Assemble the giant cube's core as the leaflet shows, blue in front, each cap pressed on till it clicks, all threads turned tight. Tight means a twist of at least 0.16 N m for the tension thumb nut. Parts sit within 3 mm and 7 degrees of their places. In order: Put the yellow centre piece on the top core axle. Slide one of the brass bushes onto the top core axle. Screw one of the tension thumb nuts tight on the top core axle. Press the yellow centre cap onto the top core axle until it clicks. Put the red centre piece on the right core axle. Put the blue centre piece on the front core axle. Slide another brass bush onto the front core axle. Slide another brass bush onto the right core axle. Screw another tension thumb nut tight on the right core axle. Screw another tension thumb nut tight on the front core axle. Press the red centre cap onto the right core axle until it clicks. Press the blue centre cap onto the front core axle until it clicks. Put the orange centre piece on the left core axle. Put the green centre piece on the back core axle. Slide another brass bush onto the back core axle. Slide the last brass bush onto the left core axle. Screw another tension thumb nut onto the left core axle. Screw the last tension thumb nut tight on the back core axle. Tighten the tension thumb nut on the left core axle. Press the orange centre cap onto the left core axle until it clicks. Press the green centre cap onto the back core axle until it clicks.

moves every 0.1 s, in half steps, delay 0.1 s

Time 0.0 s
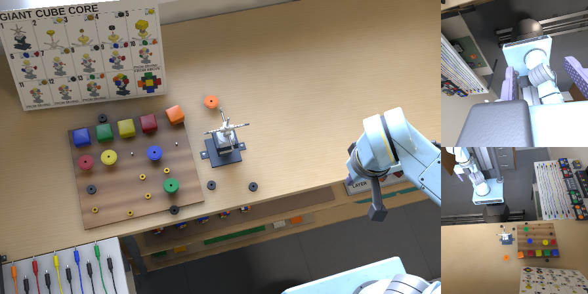C567 R572727330500600500596500528072e626676268

hold
R500496500
R500482500e500482500
R500466500e500464500
R500454500e500456500
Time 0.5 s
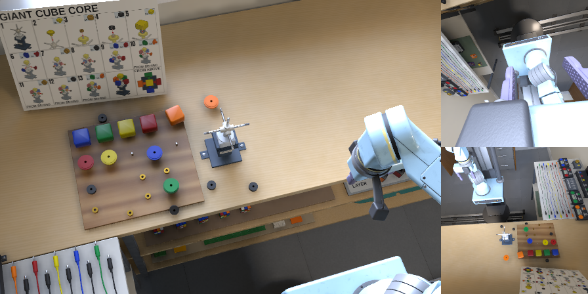C567 R572724330500600500596500527072e626675268

R500450500e500458500
R500450500e500458500
R500456500e500458500
R500460500e500458500
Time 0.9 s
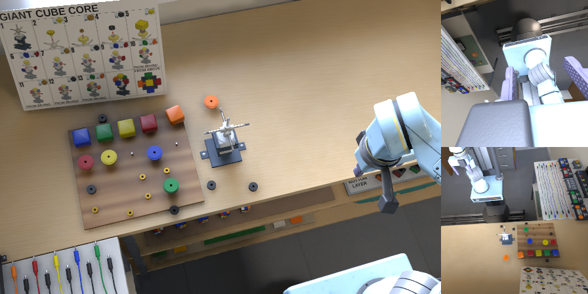C567 R572713330500600500596500527072e626666268

R500464500e500458500
R500474500e500462500
hold
hold
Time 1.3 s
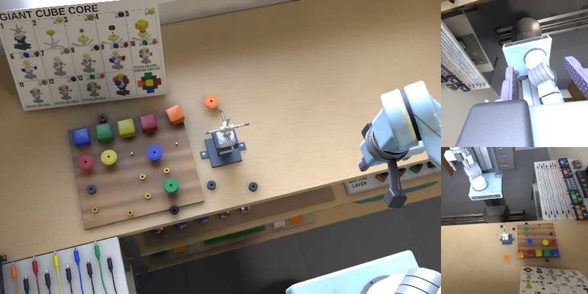C567 R572706330500600500596500528072e626657268

hold
hold
hold
B500501500
B500508500
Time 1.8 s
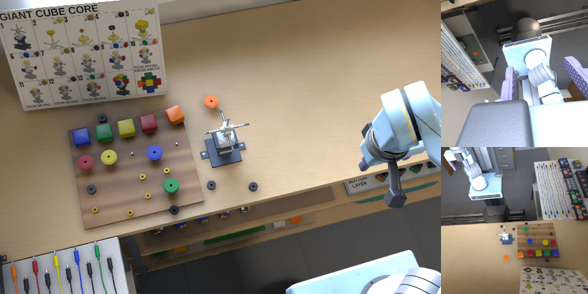C567 R572707330500600500596500527072e626656268

B500519500
B501532500
B501543500
B501551500
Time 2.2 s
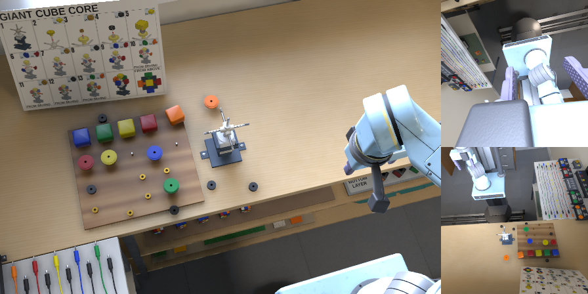C567 R563707327500600500596500527072e619656266

B501557500
B501560500
B502562499
B501562499
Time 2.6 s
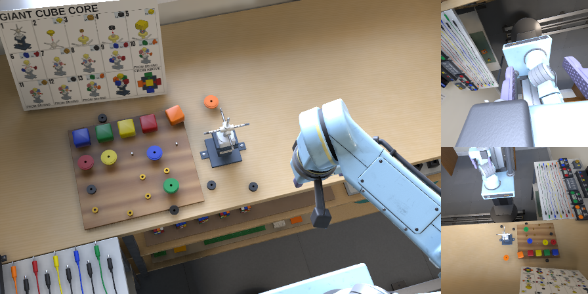C567 R539706321500600500596500527072e596656260

B501557500
B501551500
B500543500
B501529500
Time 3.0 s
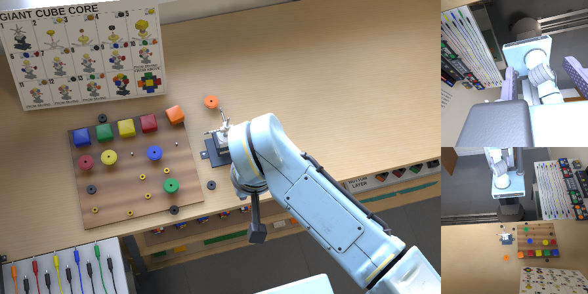C567 R515707315500600500596500527072e572656254

hold
hold
hold
hold
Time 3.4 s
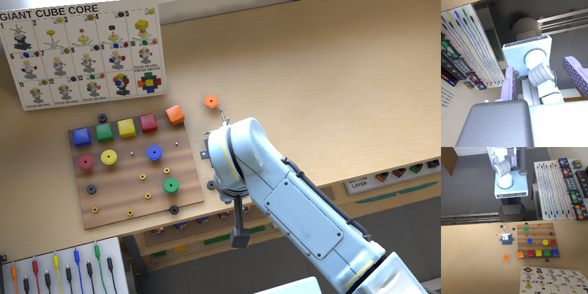C567 R511706314500600500596500527072e564656252

hold
hold
hold
hold
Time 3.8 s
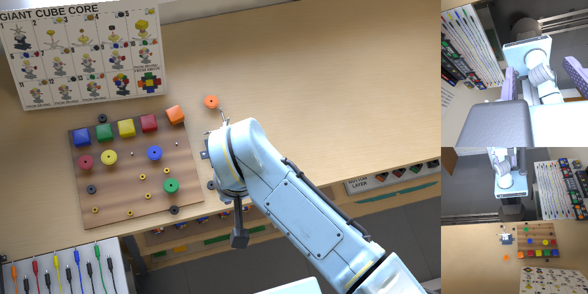C567 R511707314500600500596500527072e565656252

hold
R495502503498494498500
R488508508497486493500
R474528519496474489500
R459550531495464487478
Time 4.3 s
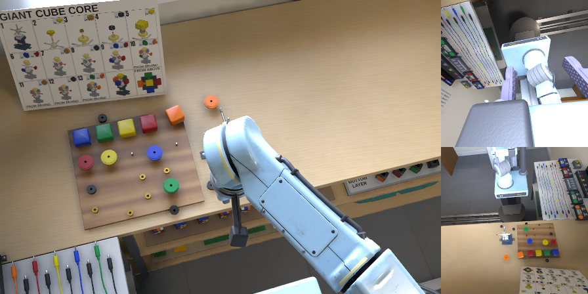C567 R510707314502600499595498532072e563656254

R447572542493458484500
R441584549493458482500
R441592549493460482500
R441594549493460484500
